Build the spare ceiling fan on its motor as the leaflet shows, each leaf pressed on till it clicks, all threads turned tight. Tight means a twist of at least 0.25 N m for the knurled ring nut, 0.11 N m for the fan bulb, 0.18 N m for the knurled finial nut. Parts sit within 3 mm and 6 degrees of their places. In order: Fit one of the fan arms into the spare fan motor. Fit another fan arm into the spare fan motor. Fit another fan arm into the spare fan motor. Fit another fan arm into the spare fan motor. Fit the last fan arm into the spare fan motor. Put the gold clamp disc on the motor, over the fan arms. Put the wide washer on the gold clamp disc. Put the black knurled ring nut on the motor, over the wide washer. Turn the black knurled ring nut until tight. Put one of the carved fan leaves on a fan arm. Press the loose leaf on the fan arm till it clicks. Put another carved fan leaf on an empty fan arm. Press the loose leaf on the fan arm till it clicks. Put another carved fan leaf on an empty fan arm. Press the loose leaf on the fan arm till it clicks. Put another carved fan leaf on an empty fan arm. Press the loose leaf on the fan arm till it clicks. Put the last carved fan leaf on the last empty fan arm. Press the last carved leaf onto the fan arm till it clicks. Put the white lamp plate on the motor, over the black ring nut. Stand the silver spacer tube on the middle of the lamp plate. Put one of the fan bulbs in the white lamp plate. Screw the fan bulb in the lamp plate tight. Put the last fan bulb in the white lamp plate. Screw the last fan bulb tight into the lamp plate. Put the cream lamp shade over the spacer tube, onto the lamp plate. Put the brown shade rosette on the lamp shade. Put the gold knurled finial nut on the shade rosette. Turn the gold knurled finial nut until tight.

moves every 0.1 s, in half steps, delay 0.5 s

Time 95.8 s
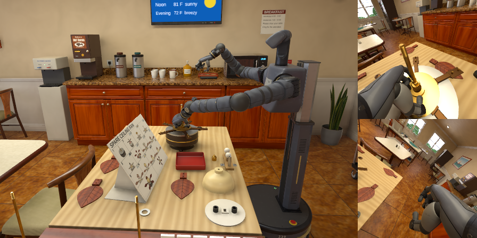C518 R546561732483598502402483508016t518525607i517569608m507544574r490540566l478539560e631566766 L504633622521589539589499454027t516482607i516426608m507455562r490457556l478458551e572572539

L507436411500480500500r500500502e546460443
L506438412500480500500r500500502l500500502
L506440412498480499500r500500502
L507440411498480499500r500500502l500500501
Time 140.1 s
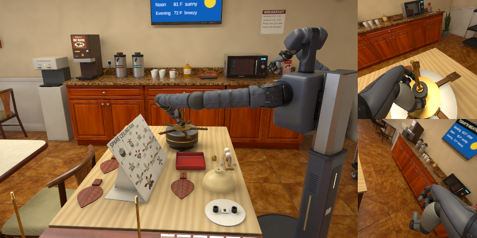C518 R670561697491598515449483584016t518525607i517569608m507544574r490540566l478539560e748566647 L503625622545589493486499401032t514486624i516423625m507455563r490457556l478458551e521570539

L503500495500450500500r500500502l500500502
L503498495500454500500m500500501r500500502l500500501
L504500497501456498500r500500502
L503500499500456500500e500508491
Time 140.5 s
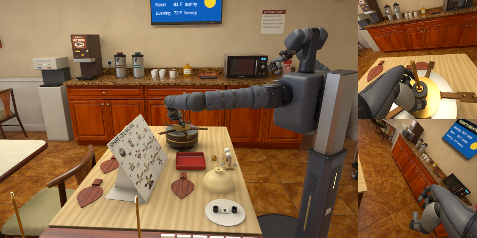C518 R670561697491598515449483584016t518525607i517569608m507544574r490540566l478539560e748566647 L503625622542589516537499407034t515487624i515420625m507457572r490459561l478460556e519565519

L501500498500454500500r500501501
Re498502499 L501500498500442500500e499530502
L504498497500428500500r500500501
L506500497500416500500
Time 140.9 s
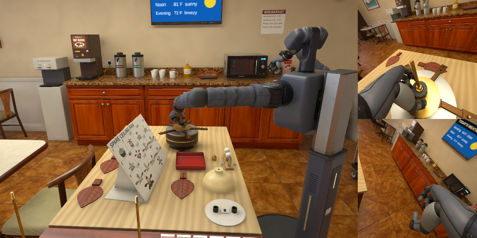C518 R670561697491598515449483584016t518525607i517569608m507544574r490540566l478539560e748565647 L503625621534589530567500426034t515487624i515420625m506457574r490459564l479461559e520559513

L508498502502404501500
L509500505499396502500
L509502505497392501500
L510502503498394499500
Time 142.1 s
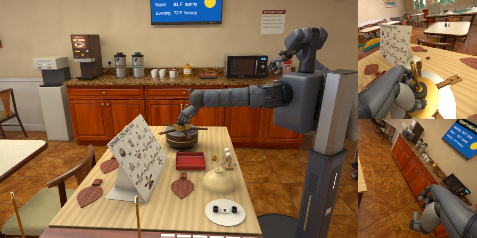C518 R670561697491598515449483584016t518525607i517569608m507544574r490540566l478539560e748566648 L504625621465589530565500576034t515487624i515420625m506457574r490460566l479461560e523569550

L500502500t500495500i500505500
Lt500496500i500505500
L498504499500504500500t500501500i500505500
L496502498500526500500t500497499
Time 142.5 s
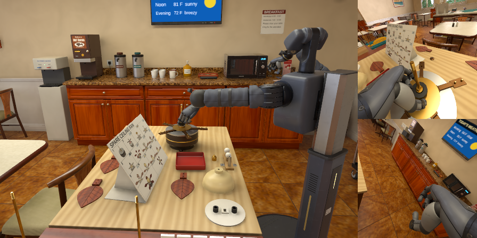C518 R670561697491598515449483584016t518525607i517569608m507544574r490540566l478539560e747566648 L504625621464589528561500579034t515487624i515420625m506457574r490460566l479461560e524569551

L495502497500554500500t501488498i501510498m500500498r500500498l500500498
L493500496501580498500t501480496i502517496m500500497r500500497
L491500495501598498500t501480496i503519495m500500497r500500497l501500497e478480380
L490500497500608500500t501479496i503520495m500500497r500500497e487478375
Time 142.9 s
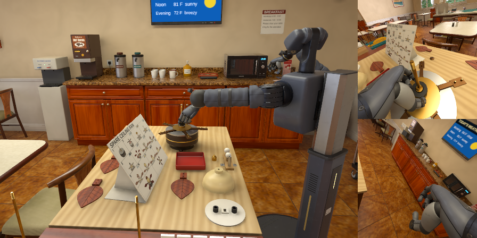C518 R670561697491598515449483584016t518525607i517569608m507544574r490540566l478539560e748566648 L504625621464589528561500579027t515483625i515425626m506457574r490460566l479461560e524570551

L492500498500606500500m500500497r500500497l501499498e497484383
L493500501500594500500t501478495i502519495m500500497r500500497l501500498e502486411
L493500501501582498500t500479495m500500497r500500497l500500498
L495500502503572499500
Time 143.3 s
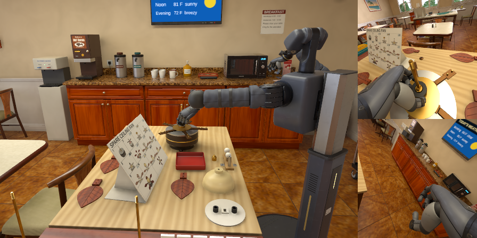C518 R671561697491598515449483584016t518525607i517569608m507544574r490540566l478539560e748566648 L504625621477589539585500552025t516482624i515427625m506457572r490460564l478461558e521568539

L495500502503560499500i502521495m500500497r500499497l500500498e501488485
L495500502500552500500
L496500503500548500500
L496500503500544500500m500499498r499499499l500499499
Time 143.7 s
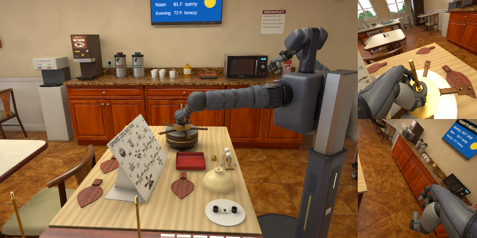C518 R670561697491598515449483584016t518525607i517569608m507544574r490540566l478539560e748566648 L504626621510590543598499479024t516481624i516427625m507457568r490460561l479460555e519564516

L494500503500546500500
L494500503501550498500e498528526
L495500504501554498500t499480496m500499499r500499499l500499499e499540531
L497500505501556498500e501544541
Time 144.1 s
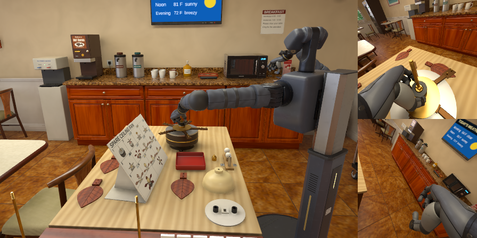C518 R670561697491598515449482584016t518525607i517569608m507544574r490540566l478539560e748566647 L503625621529589535578499437024t516480624i515427625m507457565r490459558l479460553e520562512

Re504494497 L496500507498560499500e504544561
L496500507498570499500
L499502506499578497500
L499502506501570498500
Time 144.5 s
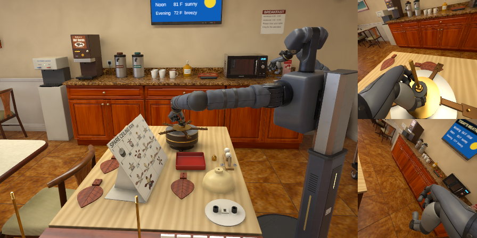C518 R671561697491598515449483584016t518525607i517569608m507544574r490540566l478539560e748566647 L503625622539589523551500414024t516481624i515427625m507456563r490458557l478459552e519565515

L500500504501558498500
L501500503498544499500
L502500501498522499500t497479495r500499500
hold
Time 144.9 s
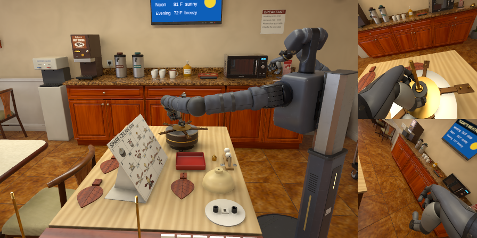C518 R671561697491598515449482584016t518525607i517569608m507544574r490540566l478539560e748566647 L503625622545589503508499400025t516481625i515428625m506455562r490458556l478459551e520573529

hold
hold
Lt499488498i501512498
L497498501498496499500t500499500i500501500
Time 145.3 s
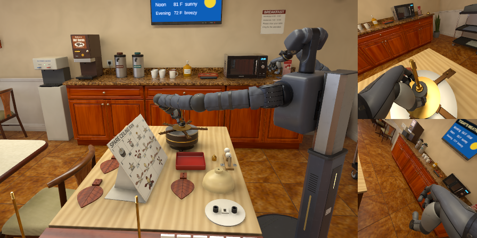C518 R671561697491598515449483584016t518525607i517569608m507544574r490540566l478539560e748566647 L503626622542589484465500407025t517481625i515428625m506455562r490458556l478459551e525575553

L496498498498480499500t500501500i500499500
L497498496500460500500t500503500i500498500
L498498495500444500500t500503500i500497500e472498383
L499498493500430500500t500505500i500494500m500501502r500501502l500501501
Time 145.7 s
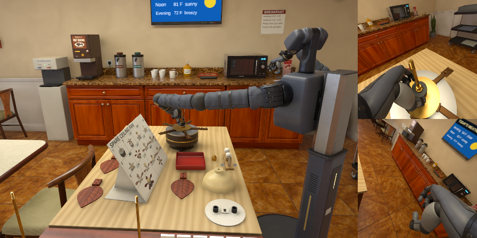C518 R670561697491598515449483584016t518525607i517569608m507544574r490540566l478539560e748566647 L503625622542589483462500407025t515481624i515427625m506455562r490457556l478459551e526575555

L502498492501422498500t500503500m500502507r500502503l500501503
L506498494501426498500m500502507r500503504e494472401
L505498496503436499500m500501507r500501506l501501505e497466428
L502498496503442499500m500499505
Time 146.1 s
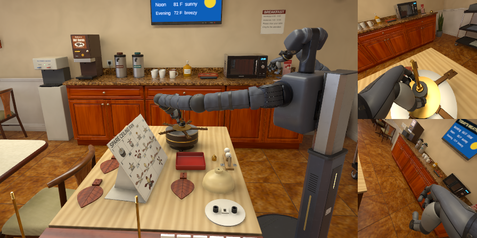C518 R670561697491598515449483584016t518525607i517569608m507544574r490540566l478539560e748566647 L503625622544589489476499403029t515483625i515425626m506455562r490457556l478459551e523575545

L503500495500444500500m500499504r500500504l500500503
L503500495500446500500t500499500l500500502
L504500497501448498500r500500502
L504500497501448498500e502506492
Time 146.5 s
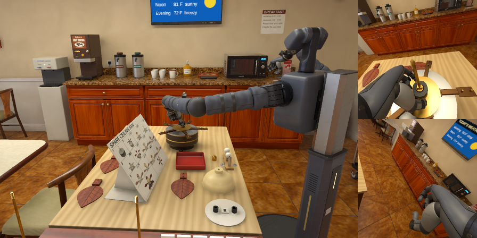C518 R670561697491598515449483584016t518525607i517569608m507544574r490540566l478539560e748565647 L503625622543589512528499404034t515487625i515419626m506457568r490459559l478460554e520571521

L504500497500446500500r500500501l501500501
L504500497500438500500
L503498499500428500500
L504498500500420500500
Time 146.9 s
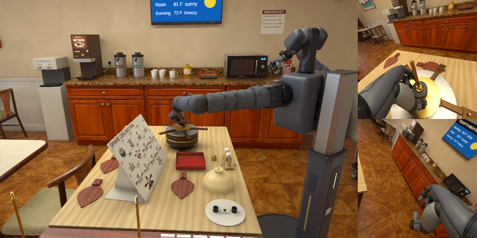C518 R670561697491598515449483584016t518525607i517569608m507544574r490540566l478539560e748566647 L503625621534589529565500424035t515487625i515419626m506456574r490460565l478460558e520566512

L506500501499406502500i500501500
L508500502499396502500e501520614
L510500503500392500500e510520630
L509500505500394500500e521522631
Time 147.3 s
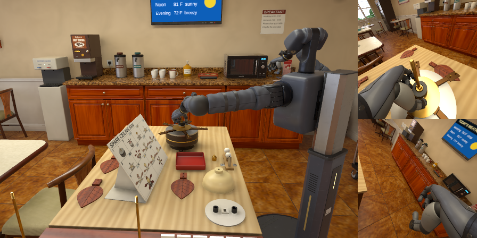C518 R670561697491598515449483584016t518525607i517569608m507544574r490540566l478539560e748566647 L504625621521589541590499456034t515487625i515419626m506456574r490460566l479461559e520568511

L509502505497412501500
L507502504496436500500
L504502500496466498500
L501500498498488499500
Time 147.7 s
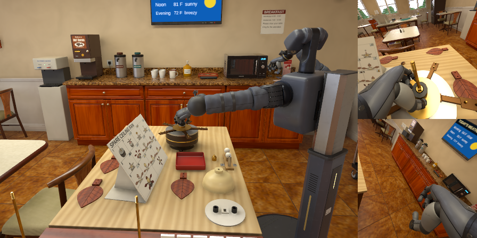C518 R670561697491598515449483584016t518525607i517569608m507544574r490540566l478539560e748566647 L504625621490589545598499522034t515487625i515420626m506456574r490460566l479460559e520572526

L499500497500498500500
hold
Lt500495500i500505500
L500502500
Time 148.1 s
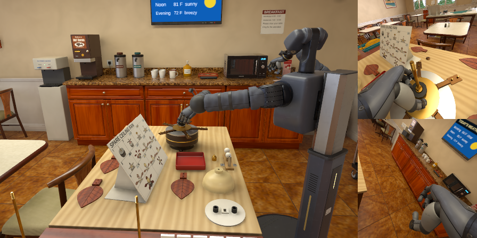C518 R670561697491598515449483584016t518525607i517569608m507544574r490540566l478539560e748566647 L504625621465589530565500576034t515487625i515420626m506456574r490460566l479460559e524576549

Lt499495500i500506500
L498502499t499500500i500506500
L498502499500506500500t500497499i501505499
L499504497500528500500t501488498i502511498m500500498r500500498l500500498
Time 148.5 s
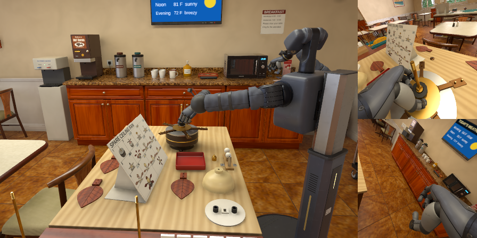C518 R670561697491598515449483584016t518525607i517569608m507544574r490540566l478539560e748566647 L504625621464589528561500580034t515487625i515420626m506456574r490460566l479460559e525577550

L497502496500552500500t501480496i502518496m500500497r500500497
L493502496500580500500t501479496i502519495m500500497r500500497l500500497e475474407
L490502497500600500500t500479496i502521495m500500497r500500497
L490502497499608497500m500500497r500500497l501499498
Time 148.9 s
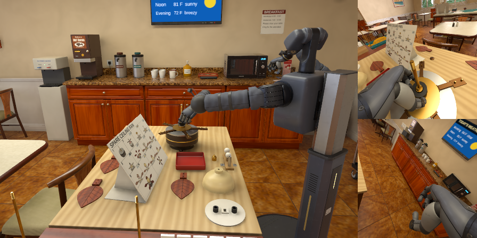C518 R670561697491598515449483584016t518525607i517569608m507544574r490540566l478539560e748566647 L504625621464589528561500579028t515484625i515425626m507456574r490460566l479460559e525577550

L489502499499606497500m500500497r500500497l501499498
L491502500500594500500i503520495m500500497r500500497l500499498
L493502501500584500500e503474443
L495502502501576498500t499479495m500500497r500499497l500500498
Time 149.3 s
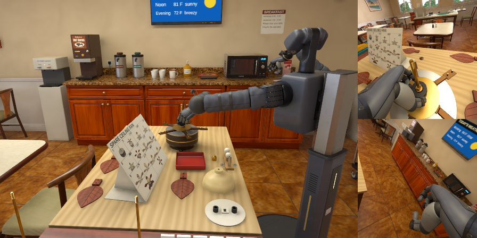C518 R671561697491598515449483584016t518525607i517569608m507544574r490540566l478539560e748566647 L504625621476589539585500552025t516482624i515427625m507456571r490460564l479460557e521574538

L496502503503564499500
L496502503503554499500m500500497l500499498
L496502503500550500500m500499498r499499499
L495502504500550500500
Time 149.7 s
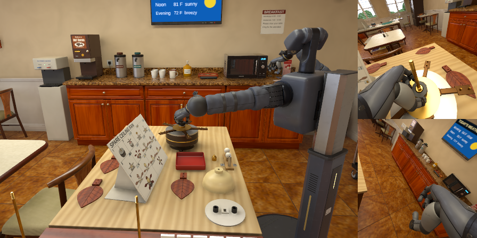C518 R670561697491598515449483584016t518525607i517569608m507544574r490540566l478539560e748566647 L503625621510589544598500479025t517482624i515427625m507456567r490460560l479459554e520570515

L495502504498552499500
L495502504498554499500r500499499
L495502504501556498500e501536541
L497502505501558498500e503544554
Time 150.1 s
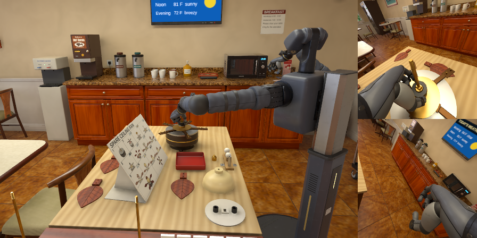C518 R670561697491598515449483584016t518525607i517569608m507544574r490540566l478539560e748566647 L503625621530589534576500435025t516481624i515427625m507456564r490459557l479459552e520566510

L496502507500566500500
L498502508498576499500
L501502507499574497500
L501502507499564497500
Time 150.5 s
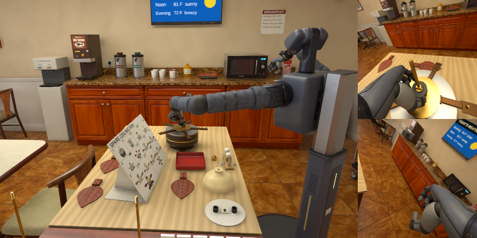C518 R671561697491598515449483584016t518525607i517569608m507544574r490540566l478539560e748566647 L503625622540589520546499411025t516481624i516427625m507455563r490458556l478458551e520569516

L502500505500552500500
L502500501500530500500
L502500501
hold
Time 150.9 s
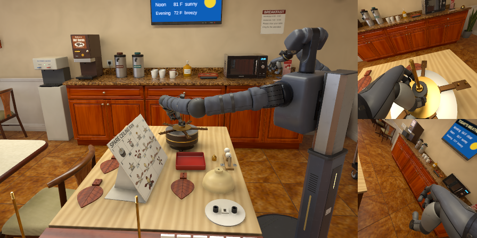C518 R671561697491598515449482584016t518525607i517569608m507544574r490540566l478539560e748566647 L503626622545589499499500400025t517481624i516427625m507455563r490458556l478458551e521576532

hold
L500500500t498484497i501515497
L500498500497498501500t499495499i500505499
L498498499497480501500t500501500i500499500
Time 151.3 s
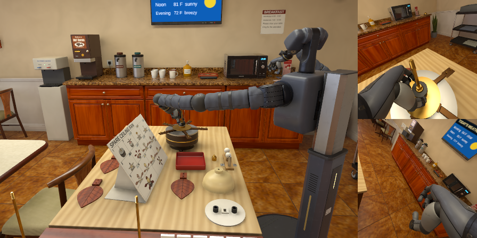C518 R671561697491598515449483584016t518525607i517569608m507544574r490540566l478539560e748566647 L503626622542589484463501407026t517481624i516427625m507455563r490458556l478458551e526576554

L497498496500462500500t501502500i501498500
L497498494502444501500t501502500i500496500
L498498492502430501500t501503500i500496500e477494372
L500498491501422498500t500503500i500496500m500501505r500500503l501502502
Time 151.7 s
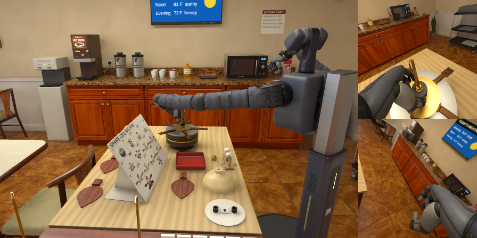C518 R670561697491598515449483584016t518525607i517569608m507544574r490540566l478539560e748566647 L503626622542589483462500407026t517482624i515427625m507455563r490458556l478458551e526576555

L504498493501426498500t499501500i500497500m500501506r500501504l500501503e494472401
L503500495502436501500t498500500m500500506r500500505l500502506e498470427
L503500495502440501500m500500506r500501504
L503500495501442498500m500500505r500500503l500500503
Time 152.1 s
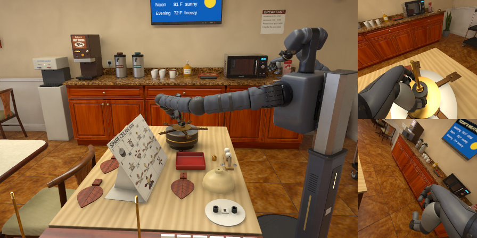C518 R670561697491598515449483584016t518525607i517569608m507544574r490540566l478539560e748566647 L503625622544589493487499401030t517485624i516424625m507455563r490458556l478458551e522577539

L503500495501444498500r500500502l501500502
L504500497500446500500m500500502r500500502
L505500498500448500500e500488491
L504500497500444500500r500501501l500500501
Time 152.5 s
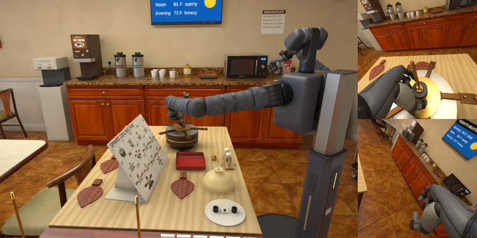C518 R671561697491598515449483584016t518525607i517569608m507544574r490540566l478539560e748566647 L503625622541589517539499408034t516487624i515420625m507456569r490458560l478460555e520572517

L502500496500436500500r500501501
L504500497500426500500r500501501
L504498500500416500500
L506498501500404500500r500500501e496518584
